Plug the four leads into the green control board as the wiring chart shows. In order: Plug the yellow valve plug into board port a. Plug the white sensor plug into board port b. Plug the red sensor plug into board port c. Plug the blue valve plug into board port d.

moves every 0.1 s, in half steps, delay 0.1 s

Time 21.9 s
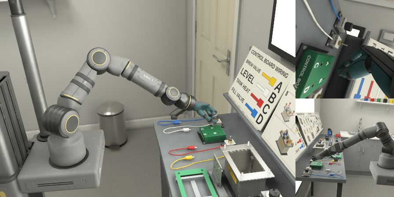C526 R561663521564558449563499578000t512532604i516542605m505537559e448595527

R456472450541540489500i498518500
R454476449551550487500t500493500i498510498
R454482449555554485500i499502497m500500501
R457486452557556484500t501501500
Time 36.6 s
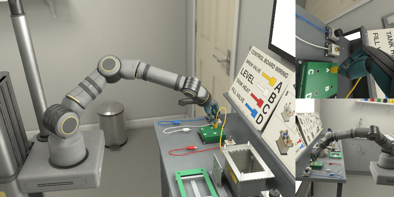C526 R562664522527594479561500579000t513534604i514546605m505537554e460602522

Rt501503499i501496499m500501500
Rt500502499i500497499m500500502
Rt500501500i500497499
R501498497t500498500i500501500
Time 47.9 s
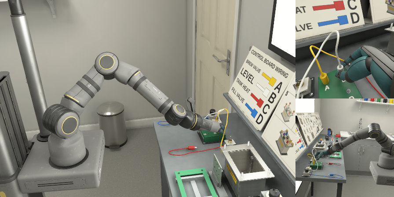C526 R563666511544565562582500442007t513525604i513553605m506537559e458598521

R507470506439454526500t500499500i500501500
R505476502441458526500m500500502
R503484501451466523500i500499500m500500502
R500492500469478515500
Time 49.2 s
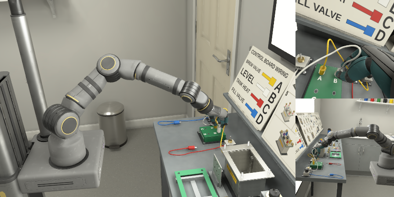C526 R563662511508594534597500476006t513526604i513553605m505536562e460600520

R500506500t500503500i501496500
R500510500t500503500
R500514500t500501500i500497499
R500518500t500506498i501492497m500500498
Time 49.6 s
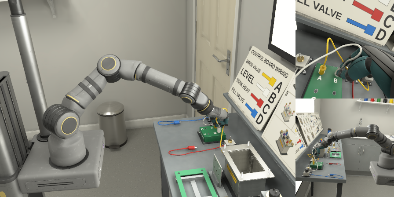C526 R563663511508594534597500475000t513530604i514548605m505537562e460601520

R500522500498498501500i501493498
R499526503m500500497
R501528502t500507498
R499528503t500508498i501494498m500500498
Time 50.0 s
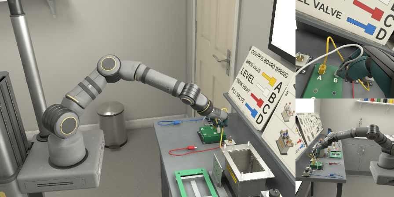C526 R563664511509594533597499476000t513529604i514545604m505537560e461601520

hold
R498510501t500508497i501492497m500500498
R500498500t500509497i501491496
R500496500t500510497i501490496m500500498
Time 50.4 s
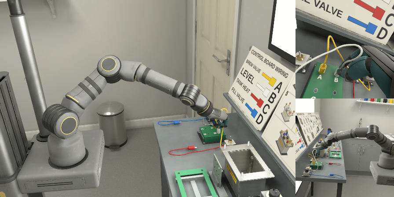C526 R563664511509594533597499476000t514532604i515545605m505537558e461602521

Rt500512496i501489495
Rt501513495i502487495m500500498
Rt501509497i502490497m500500498
Rt500507498i501493498m500500498
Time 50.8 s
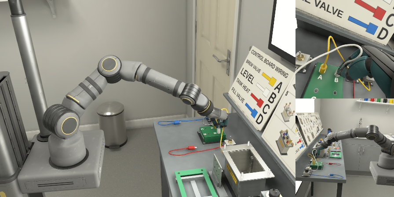C526 R563664511508594533597500476000t513532604i514545605m505537556e461602521

Rt500506498
Rt500502499i500499499m500500501
R499494498t500494500i500507500m500498503
R497486495t500489500i499513500m500500506
R495474489500502500500t500488501i499514501m500501504
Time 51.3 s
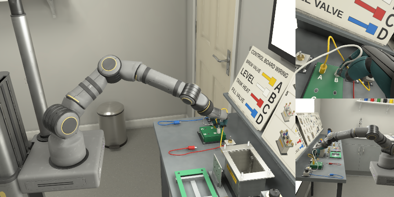C526 R563664511508594533597500476000t513529604i514547605m505536557e460601521

R478460477501504497500m500501504e477464493
R460448466503510492500t500496500i500504500m500500502
R438450463509526478500t500499500i500501500m500500502
R427466464515544466500
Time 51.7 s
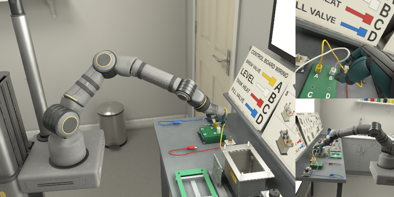C526 R559657507512593534596497473015t513520604i513559605m505537561e457596520

R423490468520558462500
R424508470521564466500e410490549
R427518472524568471500
R433518476524570475500
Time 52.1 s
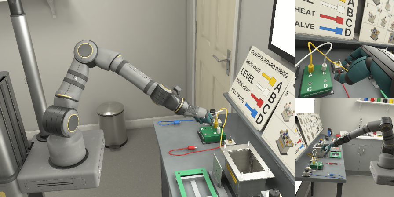C526 R547654502543583535579483441016t513520604i513559606m505537562e441586522

R437520479526574485500
R440524480525576497500
R443534483522578509500
R449540486517574518500
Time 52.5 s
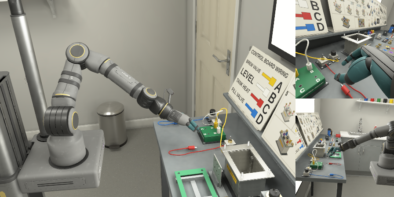C526 R536658498563575522545489411016t513520604i513559606m505537562e429591533

R457552489512564521500
R469560490508552521500
R486556493504532514500
R500544496
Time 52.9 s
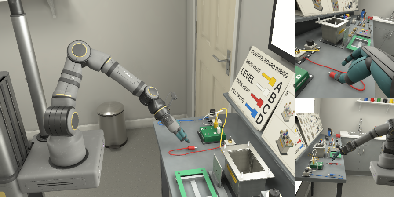C526 R528667496559581505509499400016t513520604i513559606m505537562e430588529

R505524497
hold
hold
R502500499
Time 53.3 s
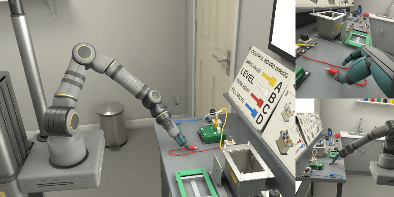C526 R528672496558582503506500400016t513520604i513559606m505537562e434591531

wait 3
R504504498
R508510498
R514520498501502502500
R518524500
R517524499
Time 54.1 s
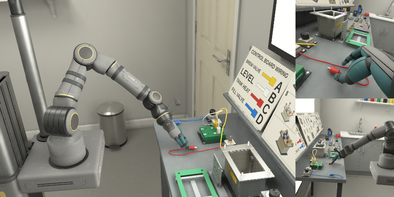C526 R530674496557582503506500400016t513520604i513559606m505537562e436592532

R513518500
R508510498
hold
hold
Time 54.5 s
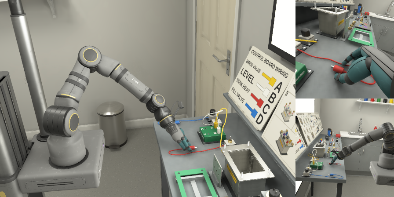C526 R532677496557582503505500400016t513520604i513559605m505537562e439595533

Rt500503500i500497500
Rt500505500i500495500
Rt500505500
Rt500504500i500494500
Rt500504500i500493499
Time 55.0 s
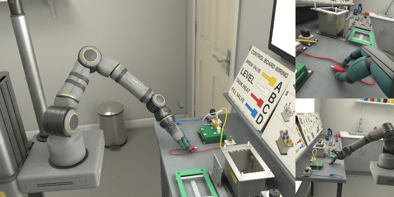C526 R532677495557582503505500400011t513524604i513558606m505537562e439595533

Rt500504500i500492499
Rt500504500i500498499
Rt500504500
Rt500500499i500497499
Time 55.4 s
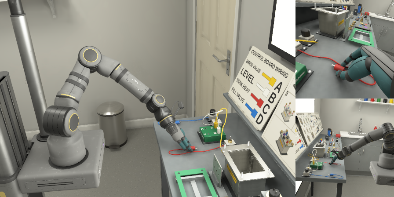C526 R532677495557582503505500400005t513528605i513554606m505537562e439595533

Rt500504498i501492498m500500499
Rt500508497i501488497m500500497
Rt500510497i501487496
R500500500m500500497
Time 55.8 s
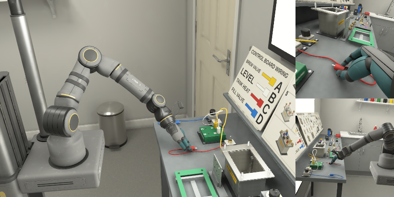C526 R532677496557582503505500400003t513529604i513552605m505537561e439595533

R501490502i502489497m500500497e498490492
R502478504498498501500e494482487
R506458513488488503500t501509497m500500497
R509444524477476507500
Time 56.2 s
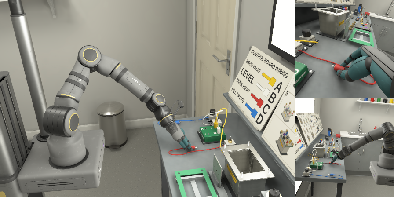C526 R532675496557582503505500400003t513529604i513551605m505537557e439594532

R512446534461460512500
R513454536450450515500m500500498
R514466533441444517500
R514472533440444517500
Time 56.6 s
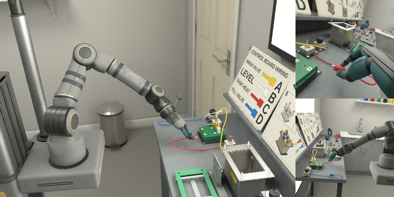C526 R534667501552586497526481405003t513529604i514551605m505537555e434592532

R513478532440444517500m500501498e474516521
R513482532442442518500e476516520
R512484530442442518500e475522523
R513486532442442518500e473530528
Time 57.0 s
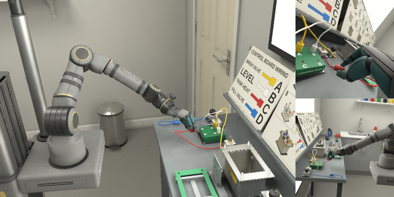C526 R536662506545587482558456432003t513529604i514551605m506538553e429595536

R514488529441442517500e472540531
R514490529441442517500e471554536
R513492527442442518500e465582548
R513494527442444518500e466628558
